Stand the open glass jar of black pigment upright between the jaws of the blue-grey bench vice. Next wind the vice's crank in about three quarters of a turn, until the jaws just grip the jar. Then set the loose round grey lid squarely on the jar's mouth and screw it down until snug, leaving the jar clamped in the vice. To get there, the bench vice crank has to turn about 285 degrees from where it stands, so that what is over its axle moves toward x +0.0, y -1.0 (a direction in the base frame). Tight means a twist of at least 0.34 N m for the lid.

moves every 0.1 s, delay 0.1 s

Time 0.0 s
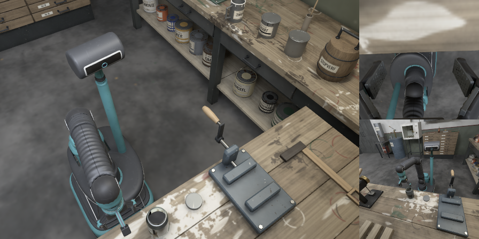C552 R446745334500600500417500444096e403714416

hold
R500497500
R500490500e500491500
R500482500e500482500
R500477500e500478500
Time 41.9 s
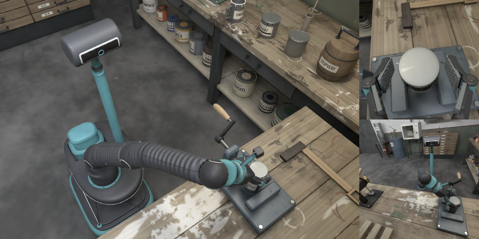C552 R562709361571559538547500412076e456728386

hold
hold
hold
hold
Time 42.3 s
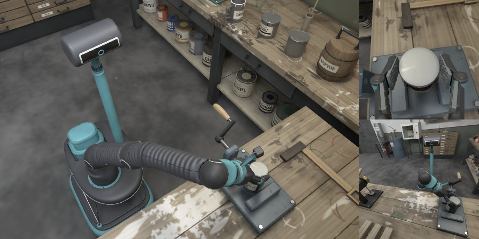C552 R562709361571559538547500412060e456728386

R500499500500503500500
R500500500500507500500
R500500500500513499500
R500500500500519500500
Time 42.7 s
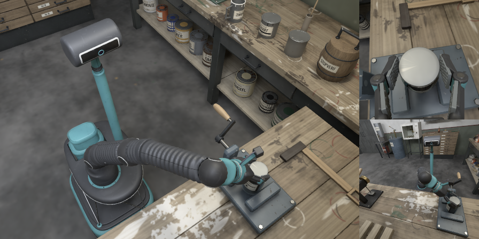C552 R562709361573559534543500410060e452724389

R500500501500524500500
R499500501500528500500
R499500500500529500500
R499500500500529500500
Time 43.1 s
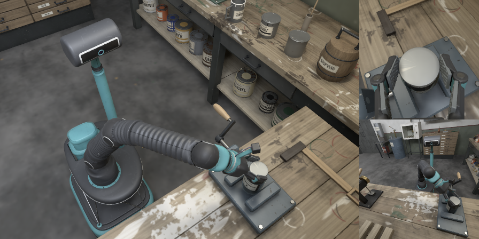C552 R563709362580559508510500401060e439711403

R500500500500529500500
R500501501500529500500
R500501501500529501500
R500501501500529501500
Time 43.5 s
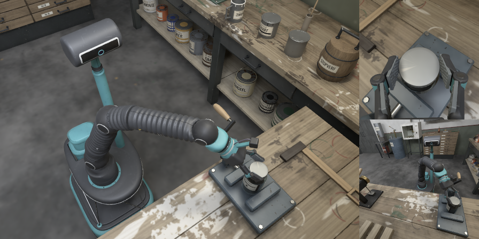C552 R562709362577559474468500405060e434707413

R500500500500529500500
R500500500500529500500
R500500500500528500500
R500500500500526500500
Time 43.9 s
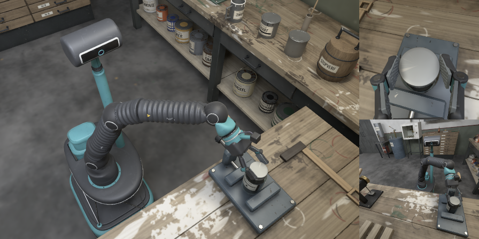C552 R563709362559559445432500427060e441709417

R500500500500522500500
R500500500500519500500
R500500499500514500500
R499500499500510500500
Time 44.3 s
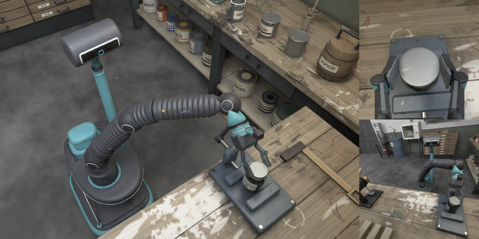C552 R563709362540559429413500451060e453716419

hold
hold
R499500500500503500500
hold
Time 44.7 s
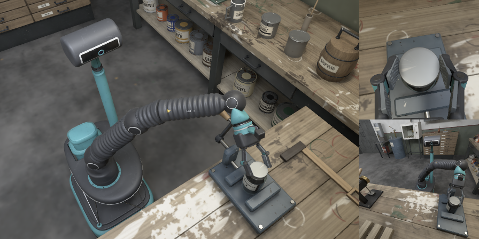C552 R563709362535559427410500457060e457719419

R499500500500502500536
hold
hold
hold
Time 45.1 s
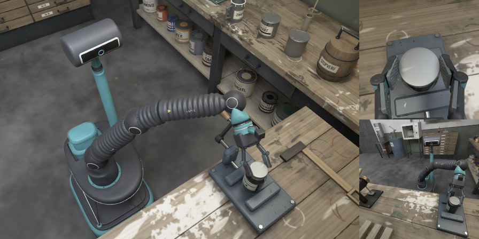C552 R563709362535559427410500457060e458719419

hold
R500500500
hold
hold
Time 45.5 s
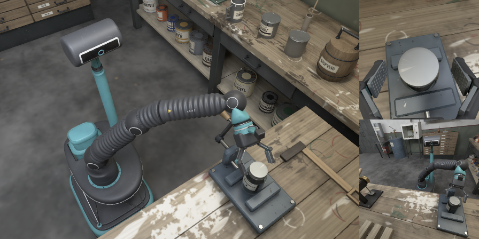C552 R563709362533559426409500459096e458719419

hold
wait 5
R500497500
R499493500500499500500
R497486501499496499500
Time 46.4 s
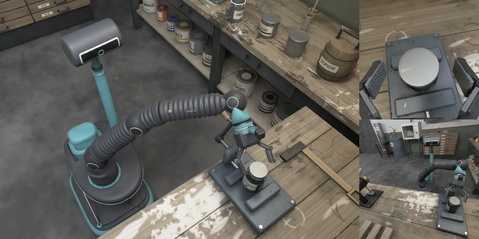C552 R563709362533559426409500459096e459720419

R493476503499494499500
R488468508499491499500
R482465513500489500500
R475463517500488500500
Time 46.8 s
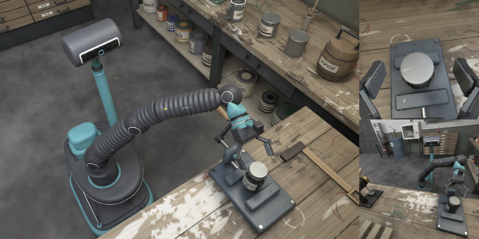C552 R560700364540558429413500451096e456717419

R474471519500489500500
R475478518501491500500
R480483516501493501500
R486488512501495501500
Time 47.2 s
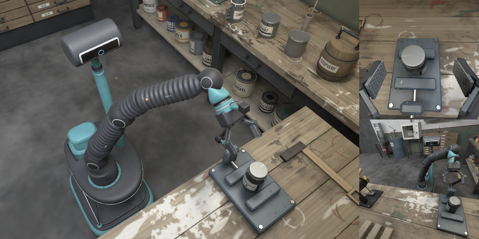C552 R549687372551558436422500438096e442709422

R490492508501497500500
R494495503501498500500
R498499501
hold
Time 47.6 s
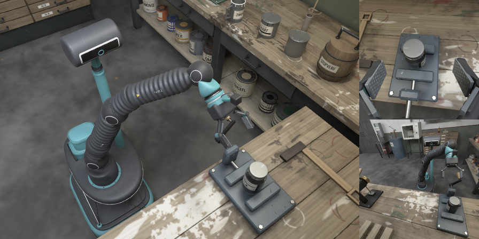C552 R545683375554559440425500434096e437707423

hold
hold
hold
hold
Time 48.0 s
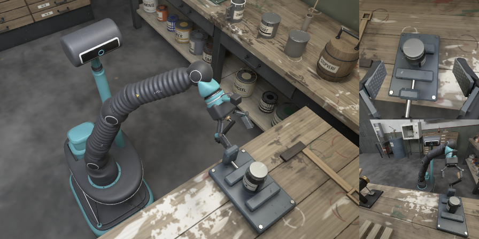C552 R545683375554559440425500433096e437707423

hold
hold
hold
hold
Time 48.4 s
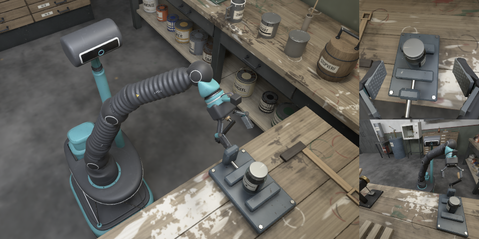C552 R545683375554559440425500433096e437707423

done
